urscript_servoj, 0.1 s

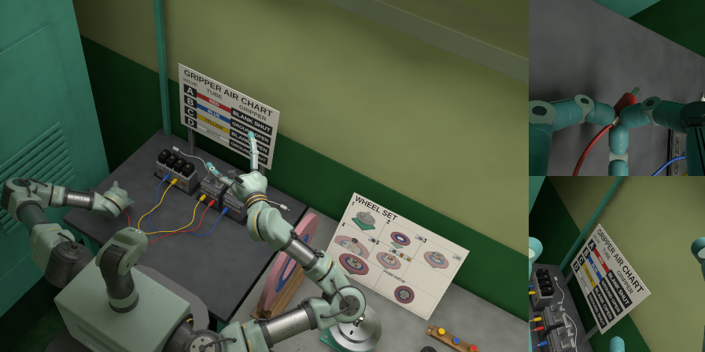R joints 97 41 -55 129 -140 64 -61, 484 -17 590, 66 75 -7, 75 -64 13, 142, tips 0 -82 147, 71 41 147, -71 41 147. L joints 54 72 -86 119 45 -90 -45, 470 479 57, 54 45 -71, 51 49 70, 8, tips 0 12 131, 11 -5 132, -11 -4 132. Torso joints 395. Base. Camera -321 -472 1637, 58 27 -77, 52 -85 9
servoj([1.6996, 0.7234, -0.9672, 2.2445, -2.4451, 1.1182, -1.0603]) # right
rq_move(0) # right
set_thumb([0.000, -0.082, 0.147]) # right
set_index([0.071, 0.041, 0.147]) # right
set_middle([-0.071, 0.041, 0.147]) # right
servoj([0.9347, 1.2550, -1.4938, 2.0692, 0.7782, -1.5744, -0.7868]) # left
rq_move(241) # left
set_thumb([0.000, 0.012, 0.131]) # left
set_index([0.011, -0.005, 0.132]) # left
set_middle([-0.011, -0.004, 0.132]) # left
set_torso([0.395])
set_base([0.000, 0.000, 0.0000])

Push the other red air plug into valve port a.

servoj([0.9607, 1.2601, -1.5125, 1.9901, 0.5980, -1.2347, -1.1171]) # left
rq_move(255) # left
set_thumb([0.000, 0.011, 0.130]) # left
set_index([0.002, -0.003, 0.126]) # left
set_middle([-0.001, -0.003, 0.126]) # left
set_base([0.000, 0.000, 0.0001])
